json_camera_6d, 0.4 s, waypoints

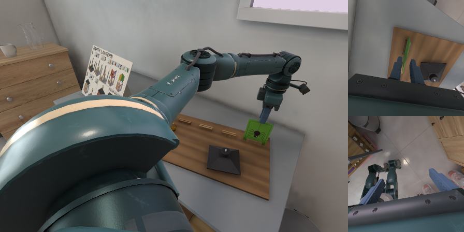R 372 328 -125, 0 80 60, 44 54 -71, 110. L 336 8 642, -1 80 60, -42 55 -73, 20. Base. Head 64 37. Camera 1331, 0 -80 -60
{"right": {"position": [0.372, 0.328, -0.125], "rotation": [0.896, -0.265, 0.356, 0.444, 0.541, -0.714], "gripper": 0.110}, "left": {"position": [0.336, 0.008, 0.642], "rotation": [0.909, 0.259, -0.328, -0.418, 0.545, -0.727], "gripper": 0.020}, "base": [0.000, 0.000, 0.000], "head": [1.111, 0.644]}

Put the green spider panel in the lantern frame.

{"right": {"position": [0.372, 0.328, -0.124], "rotation": [0.896, -0.266, 0.355, 0.444, 0.538, -0.717], "gripper": 0.110}, "left": {"position": [0.336, 0.029, 0.661], "rotation": [0.911, 0.259, -0.322, -0.413, 0.539, -0.734], "gripper": 0.020}, "base": [0.000, 0.000, 0.001], "head": [1.110, 0.644]}
